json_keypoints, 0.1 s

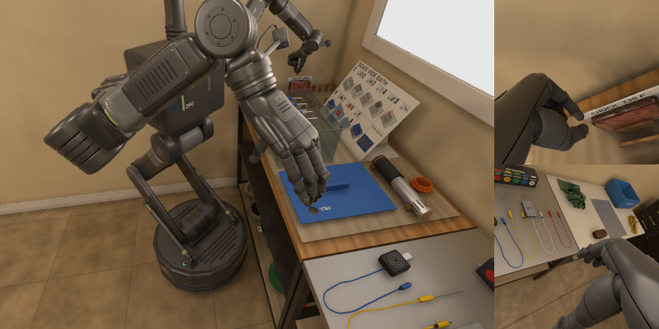R 568 -264 429, 0 0 -100, 100 0 0, 96, tips 15 -12 123, 21 106 124, 4 106 125, -13 107 122, -28 104 102. L 64 722 165, -6 2 -100, 88 -46 -6, 0, tips 15 -37 124, 16 -57 126, 7 -43 74, -10 -40 66, -22 -39 60. Base. Camera 707 -554 719, -45 60 -66, 78 62 4
{"right": {"points": [568.2, -263.6, 548.6, 509.8, -264.0, 428.8, 625.8, -264.0, 428.4], "thumb": [15.0, -12.0, 123.1], "index": [21.1, 105.6, 124.2], "middle": [4.0, 106.3, 125.3], "ring": [-12.5, 106.7, 121.6], "little": [-28.1, 104.4, 102.2]}, "left": {"points": [70.6, 718.9, 284.5, 72.4, 717.2, 164.1, 54.7, 726.5, 165.4], "thumb": [15.2, -36.6, 124.4], "index": [16.4, -57.1, 125.9], "middle": [6.7, -43.3, 74.4], "ring": [-9.7, -40.4, 66.1], "little": [-21.7, -39.3, 59.8]}, "base": [0.0, 0.0, 0.000]}

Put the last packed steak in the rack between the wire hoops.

{"right": {"points": [568.4, -263.6, 548.5, 509.9, -263.9, 428.8, 625.9, -263.9, 428.2]}, "left": {"points": [69.6, 760.1, 271.9, 71.3, 759.7, 151.5, 53.2, 769.2, 153.0], "thumb": [15.3, -36.7, 124.4], "index": [16.4, -56.3, 125.1], "middle": [6.7, -43.3, 74.5], "ring": [-9.7, -40.3, 65.7], "little": [-21.5, -39.4, 59.9]}, "base": [0.1, -0.1, 0.000]}
